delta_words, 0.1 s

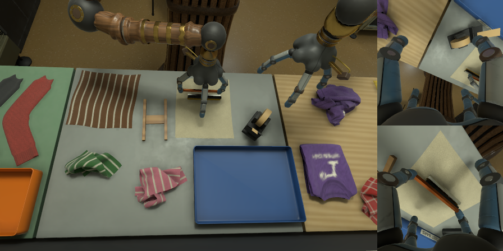R 105 741 463, 0 100 -5, 100 0 0, 144, tips 0 -86 179, 115 0 177, 0 78 179, -117 0 177. L 410 582 432, -1 100 0, -25 0 -97, 195, tips 0 110 179, 110 0 179, 0 -110 179, -110 0 179. Base. Camera 800, 6 93 37, 100 -7 0

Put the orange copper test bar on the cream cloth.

R right 13 down 3 away 6 tipaway 0 close 15t500514500i500500500m500482499r500500500 L right 0 B500500500
